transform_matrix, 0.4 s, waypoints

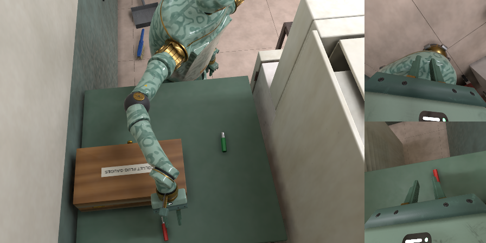R 571 -740 940, 38 -33 -87, -68 -74 -2, 32. L 38 256 319, -1 0 -100, 99 -16 -1, 24. Base. Camera 780 -917 2086, -32 38 -87, 79 62 -2
right matrix: 0.632 -0.676 0.378 0.571 -0.591 -0.736 -0.328 -0.740 0.500 -0.016 -0.866 0.940; gripper: 0.032
left matrix: 0.160 0.987 -0.009 0.038 0.987 -0.160 0.004 0.256 0.003 -0.009 -1.000 0.319; gripper: 0.024
base: 0.000 0.000 0.000

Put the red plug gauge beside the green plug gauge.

right matrix: 0.640 -0.651 0.407 0.568 -0.561 -0.759 -0.332 -0.782 0.525 -0.015 -0.851 0.924
left matrix: 0.159 0.987 0.007 0.037 0.987 -0.159 0.006 0.255 0.007 0.006 -1.000 0.320
